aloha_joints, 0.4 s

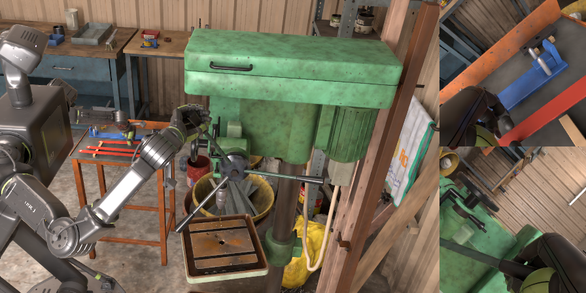R joints 74 38 -29 82 -65 66 49, 590 -133 1323, 81 58 1, -57 80 -16, 0, tips 17 53 118, 20 60 125, 4 45 121, -12 52 122, -28 52 108. L joints -40 40 33 92 14 -63 77, 169 663 730, 0 0 -100, -3 -100 0, 7, tips 17 -31 107, 18 -61 108, 6 -44 67, -10 -40 59, -21 -39 54. Torso joints 446. Base. Camera 634 -1088 1864, -1 84 -54, 100 4 4
[-0.695, 0.689, 0.577, 1.611, 0.247, -1.104, 1.352, 0.07, 0.017, -0.031, 0.107, 0.018, -0.061, 0.108, 0.006, -0.044, 0.067, -0.010, -0.040, 0.059, -0.021, -0.039, 0.054, 1.292, 0.662, -0.514, 1.437, -1.129, 1.146, 0.849, 0.00, 0.017, 0.053, 0.118, 0.020, 0.060, 0.125, 0.004, 0.045, 0.121, -0.012, 0.052, 0.122, -0.028, 0.052, 0.108, 0.446, 0.000, 0.000, 0.000]

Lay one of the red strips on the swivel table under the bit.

[-0.755, 0.709, 0.658, 1.706, 0.301, -1.179, 1.333, 0.00, 0.018, -0.036, 0.104, 0.019, -0.054, 0.105, 0.006, -0.044, 0.063, -0.010, -0.041, 0.057, -0.021, -0.041, 0.052, 1.292, 0.665, -0.512, 1.436, -1.127, 1.149, 0.847, 0.00, 0.019, 0.071, 0.107, 0.020, 0.043, 0.118, 0.005, 0.043, 0.120, -0.012, 0.051, 0.122, -0.028, 0.052, 0.109, 0.446, 0.000, 0.000, 0.000]
